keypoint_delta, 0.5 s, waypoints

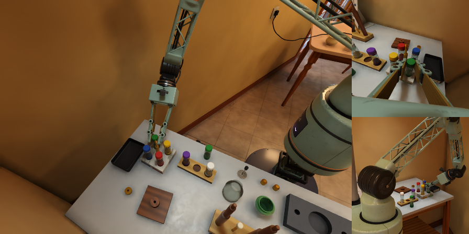R -107 671 440, -21 58 -79, -97 0 25, 30. Camera 771, -2 76 64, 100 2 0

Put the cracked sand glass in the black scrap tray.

R501482500469500508526500493
